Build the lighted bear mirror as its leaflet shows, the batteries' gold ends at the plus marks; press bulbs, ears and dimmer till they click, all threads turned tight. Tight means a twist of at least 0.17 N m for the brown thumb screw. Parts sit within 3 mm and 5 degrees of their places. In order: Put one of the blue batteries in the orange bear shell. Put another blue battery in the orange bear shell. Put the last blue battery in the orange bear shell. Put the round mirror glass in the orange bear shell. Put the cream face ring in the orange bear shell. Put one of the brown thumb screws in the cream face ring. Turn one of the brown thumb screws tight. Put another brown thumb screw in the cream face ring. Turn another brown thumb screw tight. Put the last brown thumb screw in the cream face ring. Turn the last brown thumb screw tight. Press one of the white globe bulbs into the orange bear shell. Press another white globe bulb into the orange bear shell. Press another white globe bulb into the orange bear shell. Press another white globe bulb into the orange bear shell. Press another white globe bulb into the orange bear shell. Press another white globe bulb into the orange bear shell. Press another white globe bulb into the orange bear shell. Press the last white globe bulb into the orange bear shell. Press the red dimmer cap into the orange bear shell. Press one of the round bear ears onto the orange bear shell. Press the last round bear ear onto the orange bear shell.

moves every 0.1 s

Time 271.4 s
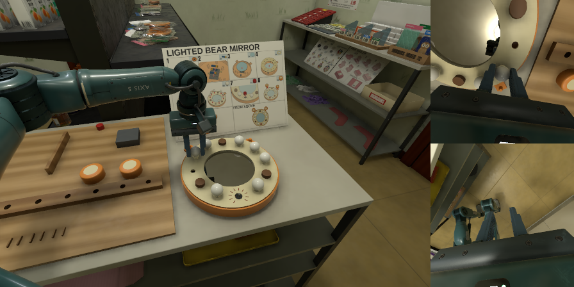C539 R597576274500600500594500465030e634532209 L487598360500600499402500482028e422538323 E517539

hold
hold
hold
L500504500e500499500
L500509500e500501500
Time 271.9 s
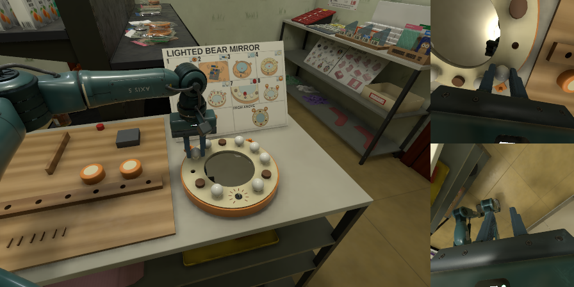C539 R597577274500600500594500465030e634532209 L487600360501600499402500482028e422539323 E517539

L500512500e500504500
L499514500e500506500
L499515500e500506500
L499512500e500504500
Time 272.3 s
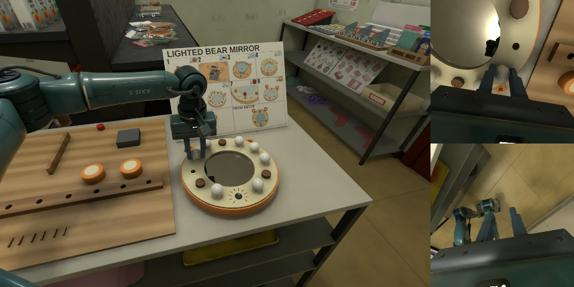C539 R597576274500600500594500465030e634532210 L487600361501600500402501482028e422539324 E517539

L499505500
L499497500
L499495500
hold
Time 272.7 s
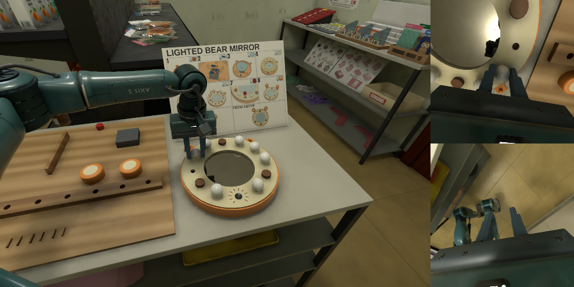C539 R597576274500600500594500465030e634532209 L487599360501600499402500482028e421539323 E517539

hold
hold
hold
L500500500500500500500
L500502500500500500513
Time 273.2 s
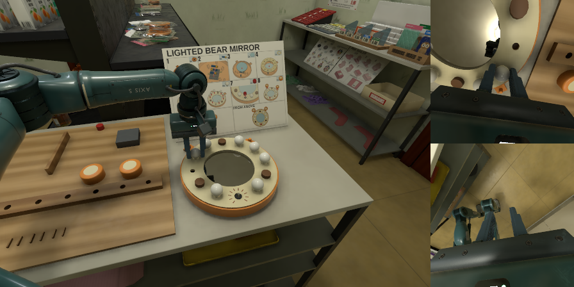C539 R597576274500600500594500465030e634532209 L487600360500600499402500482028e422539323 E517539

L500502500
hold
hold
L500499499
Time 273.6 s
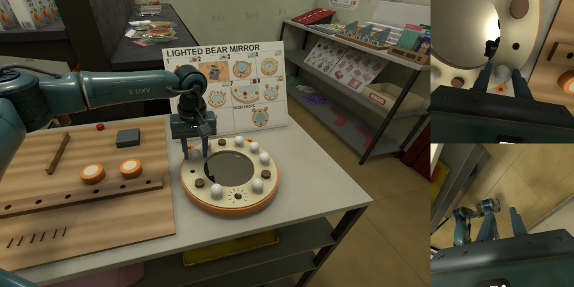C539 R597576274500600500594500465030e634532209 L487600360500600499402500482041e422539323 E517539

L500488499
L497476499
L480477494
L460485487500500500503
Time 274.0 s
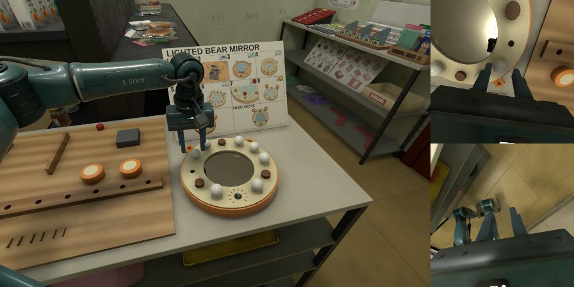C539 R597576274500600500594500465030e634532209 L483592359500600500402500482041e418536322 E517539

L445493481499499500500
L438497479
L436499478
L437499479500499500500
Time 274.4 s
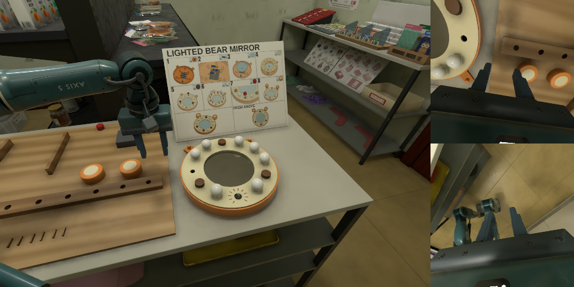C539 R597576274500600500594500465030e634532209 L458590350500600499402500481044e396537308 E517539

L437499479
L436499479
L437499479
L437499479499499501500
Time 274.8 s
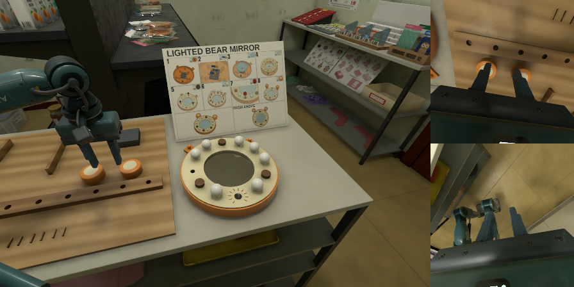C539 R597576274500600500594500465030e634532209 L431590341500600500402500480044e379539287 E517539

L436499479
L436499479500499500500e484509449
L437499480500499500500e488511451
L437499480e493511457
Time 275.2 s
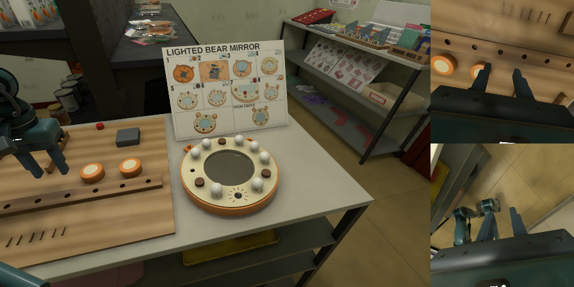C539 R597575274500600500594500465030e634532209 L403589332500600500402500478044e372542264 E517539

L436499480500499501500
L436499479
L435499479500499501500
L436499480500499501500e501506475
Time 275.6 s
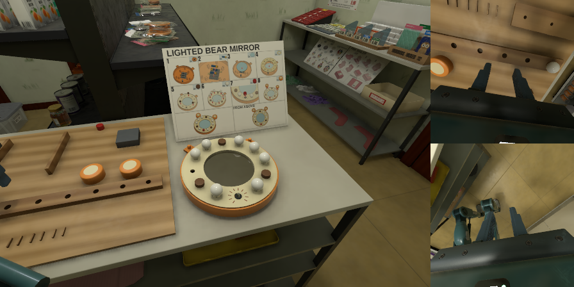C539 R597576274500600500594500465030e634532209 L375589323500600500403500477044e370545249 E517539

L438500480500499501500
L440502481
L452508485
L469513491
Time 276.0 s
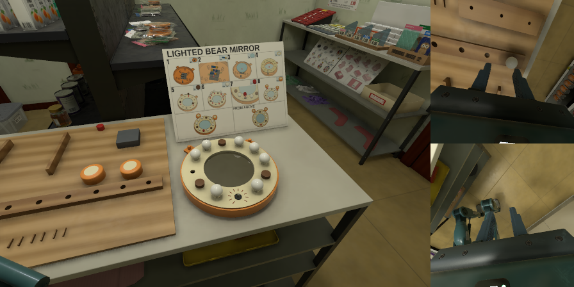C539 R597577274500600500594500465030e634532209 L351591315500600500403500476044e371547243 E517539

L485510496
L496503499
hold
hold
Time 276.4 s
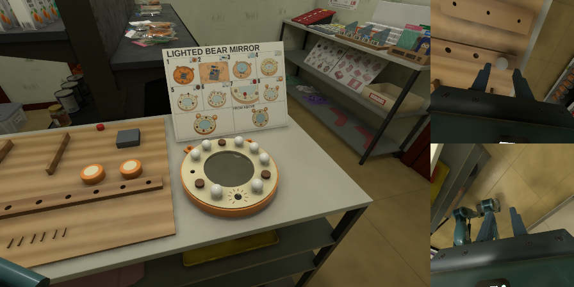C539 R597577274500600500594500465030e634532209 L347593313500600500403500476044e371546242 E517539

L501512501500499500500e500504500
L501522501e501508498
L501524500501499499500e501506497
L500520500
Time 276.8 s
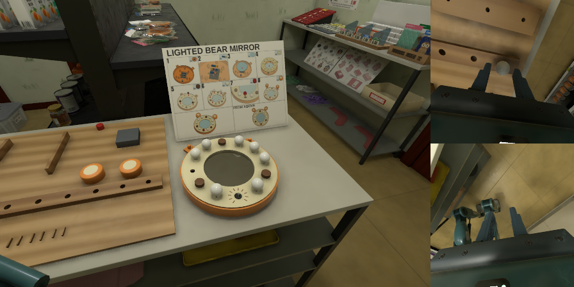C539 R597576274500600500594500465030e634532209 L348600314500600500403500475044e371548242 E517539

L500512499
L500504500
hold
L500500500500500500460
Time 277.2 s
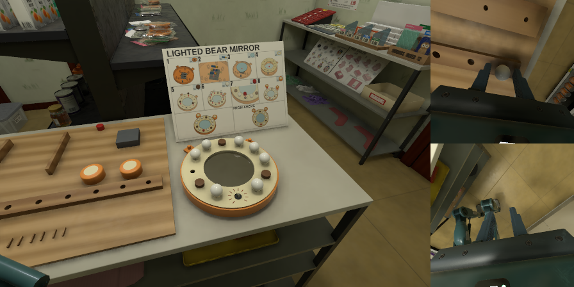C539 R597576274500600500594500465030e634532209 L347603314500600501403501475044e371548242 E517539

L500500500500500500460
L500500500500500500460
L500500500500500500467
hold
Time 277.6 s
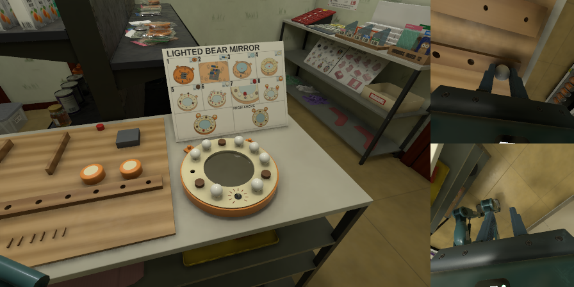C539 R597576274500600500594500465030e634532209 L347603314500600501403501475028e371548242 E517539

hold
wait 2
L500485501
L503471502500499500500
L521472505e500500500
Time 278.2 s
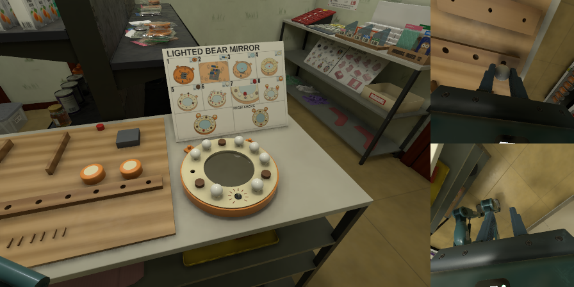C539 R597576274500600500594500465030e634532209 L349596314500600501403501474028e371547242 E517539

L540483510
L553492514
L562496515
L564498515e499500516
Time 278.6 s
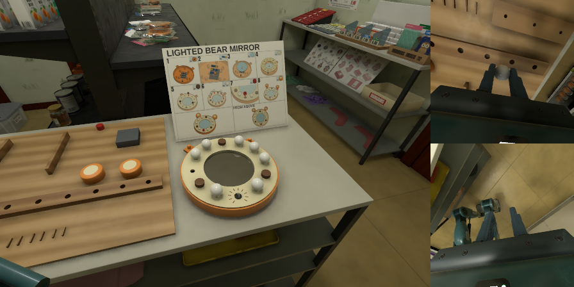C539 R597576274500600500594500465030e634532209 L372592320499600501403500474028e371546244 E517539

L564498515e499500521
L564498515e500498528
L564498515
L563498516500500499500
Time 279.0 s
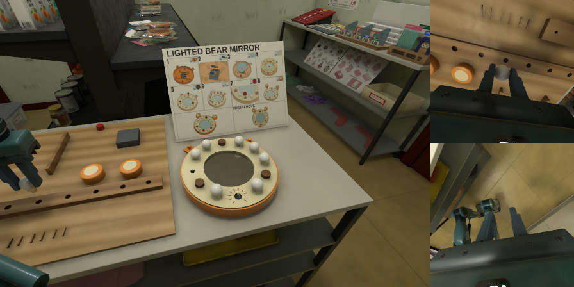C539 R597576274500600500594500465030e634532209 L400591327499600501403500474028e371546256 E517539

L564499515
L563498515
L562497515500500499500
L563497516
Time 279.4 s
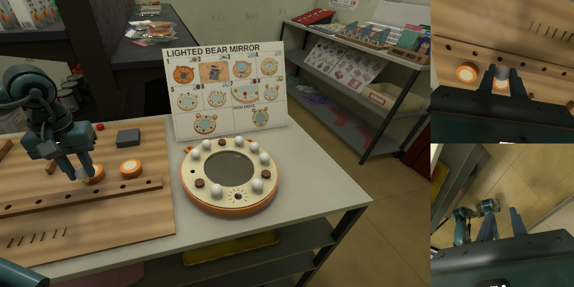C539 R597576274500600500594500465030e634532209 L424590333500600501403500474028e375541276 E517539

L563498516
L563498515
L562498515e537489551
L563497516e542489549
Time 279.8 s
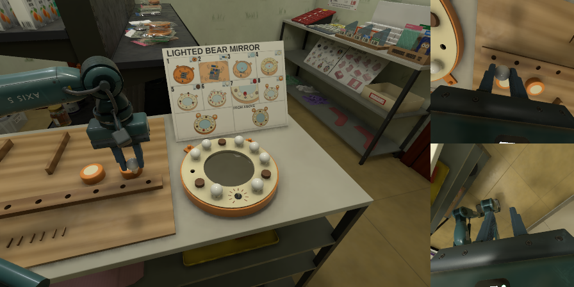C539 R597576274500600500594500465030e634532209 L455589340500600501403500474028e388536299 E517539

L563497517e547489545
L561499516
L558501515
L546507511
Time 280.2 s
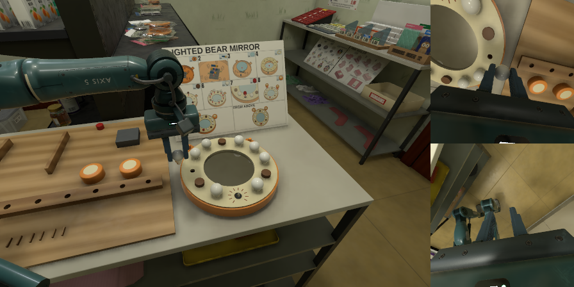C539 R597576274500600500594500465030e634532209 L478588346500600500403501474028e408533317 E517539

L530513508
L513510504
hold
L500501500
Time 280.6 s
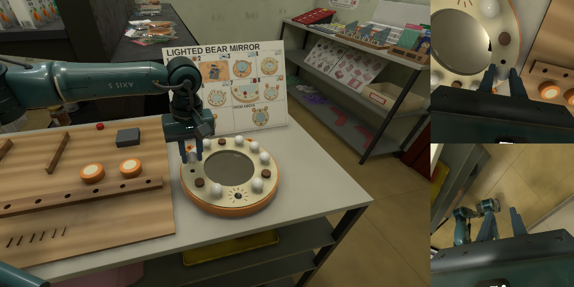C539 R597576274500600500594500465030e634532209 L486592348501600501403501474028e416534321 E517539

hold
hold
hold
L499499500
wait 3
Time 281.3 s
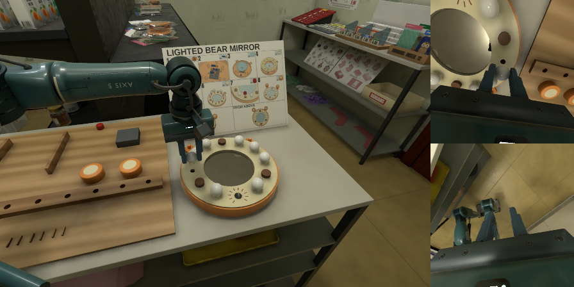C539 R597576274500600500594500465030e634532209 L486592348501600501403501474028e415534320 E517539

L500505498
L499509497
L499510498
L500507500
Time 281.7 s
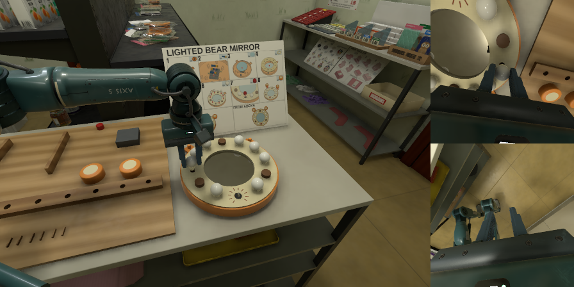C539 R597576274500600500594500465030e634532209 L486595348501600501403501474028e415535320 E517539

L500506500
L500505500
L500505500
L500504500
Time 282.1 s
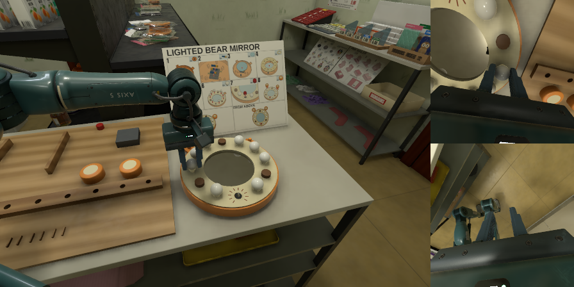C539 R597576274500600500594500465030e634532209 L486597348501600501403501474028e415536320 E517539

hold
hold
hold
L500504500
L500508500
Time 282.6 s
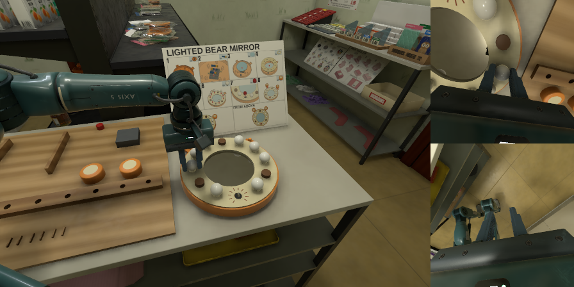C539 R597576274500600500594500465030e634532209 L486599348501600501403501474028e415537321 E517539

L500512500
L500515499
L500515499
L499513499
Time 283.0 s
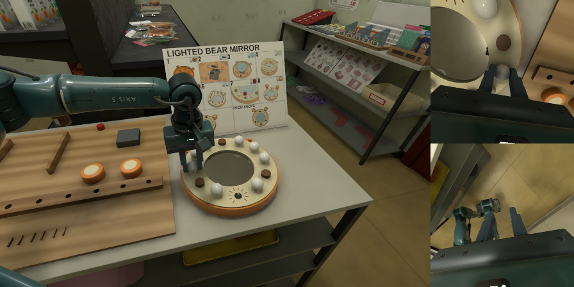C539 R597576274500600500594500465030e634532210 L486599348501600502403501474028e415537321 E517539

L499505499
L500498499
L500496499
hold
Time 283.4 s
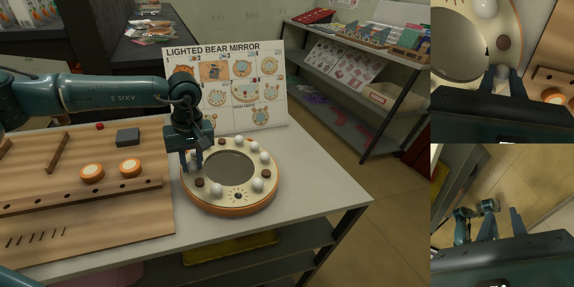C539 R597576274500600500594500465030e634532209 L486599347501600501403501474028e415537320 E517539

L500496500
hold
hold
L500500500
L500502499500500500513
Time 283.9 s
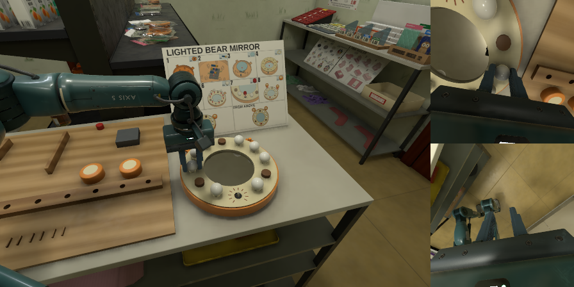C539 R597576274500600500594500465030e634532209 L486599347501600501403501474028e415537321 E517539

L500502499
hold
hold
L500499500
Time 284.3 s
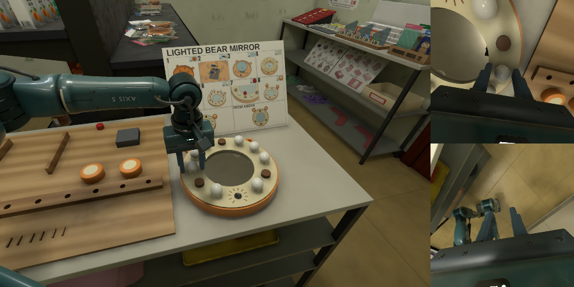C539 R597576274500600500594500465030e634532209 L486599347501600501403501474041e415537321 E517539

L500490500
L500480500
L500476500e500487499
L500477501
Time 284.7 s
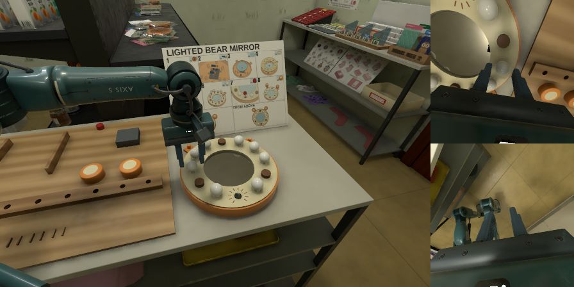C539 R597576274500600500594500465030e634532209 L486592347501600501403501474041e415534320 E517539

L500486500
hold
hold
hold
B499501497
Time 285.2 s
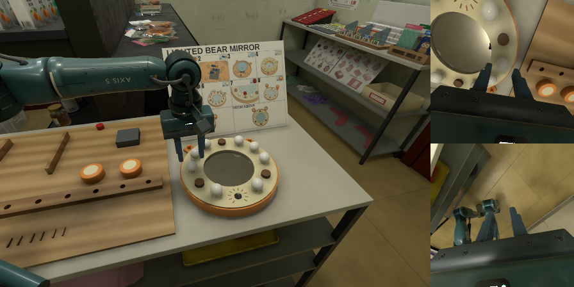C539 R597576274500600500594500465030e634532209 L486589347501600501403501474041e415533320 E517539

B497503489
L500500500 B495506476
B492509463
B489512452
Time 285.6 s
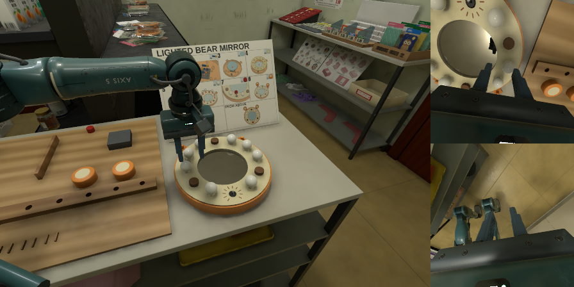C539 R597576274500600500594500465030e634532209 L486589347501600501403501474041e415533320 E517539

B487514443
B486516435
B485518429
B484519425
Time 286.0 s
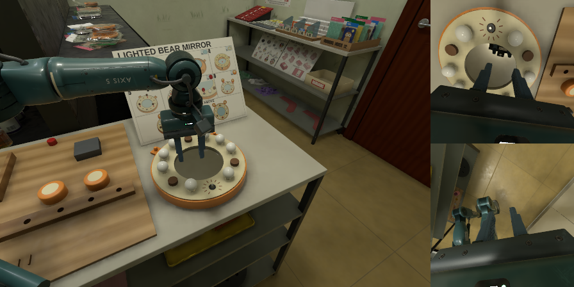C539 R597576274500600500594500465030e634532209 L486589347500600500403501474041e415533320 E517539

B483519423
B484519425
B485519427
B486517432
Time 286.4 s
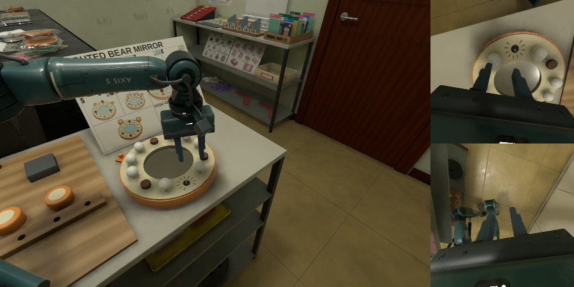C539 R597576274500600500594500465030e634532209 L486589347500600501403501474041e415533320 E517539

B486515438
B488513448
B491510458
B494507470
